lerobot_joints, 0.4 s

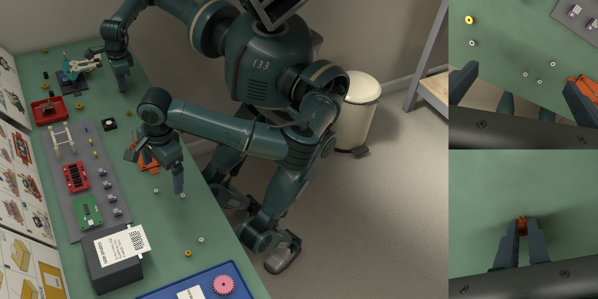R joints -52 88 56 129 -88 94 56, 312 -374 842, 0 0 -100, -32 -95 -1, 13. L joints 109 28 -89 79 -75 103 -127, 508 134 991, 0 0 -100, 0 -100 0, 110. Torso joints 258. Base. Camera 899 772 1839, -47 -51 -72, -75 66 2
{"right_j1.pos": -52.0, "right_j2.pos": 87.7, "right_j3.pos": 56.4, "right_j4.pos": 128.9, "right_j5.pos": -88.3, "right_j6.pos": 93.9, "right_j7.pos": 55.9, "right_grip.pos": 12, "left_j1.pos": 109.3, "left_j2.pos": 27.8, "left_j3.pos": -89.1, "left_j4.pos": 79.2, "left_j5.pos": -74.8, "left_j6.pos": 102.7, "left_j7.pos": -126.8, "left_grip.pos": 100, "t1.pos": 258.4, "forward.pos": 0.0, "left.pos": 0.0, "turn_left.pos": 0.0}

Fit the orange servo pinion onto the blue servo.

{"right_j1.pos": -47.7, "right_j2.pos": 89.2, "right_j3.pos": 59.2, "right_j4.pos": 124.1, "right_j5.pos": -83.8, "right_j6.pos": 99.4, "right_j7.pos": 52.8, "right_grip.pos": 8, "left_j1.pos": 109.3, "left_j2.pos": 27.8, "left_j3.pos": -89.1, "left_j4.pos": 79.1, "left_j5.pos": -74.8, "left_j6.pos": 102.7, "left_j7.pos": -126.8, "left_grip.pos": 100, "t1.pos": 258.4, "forward.pos": 0.0, "left.pos": 0.0, "turn_left.pos": 0.0}
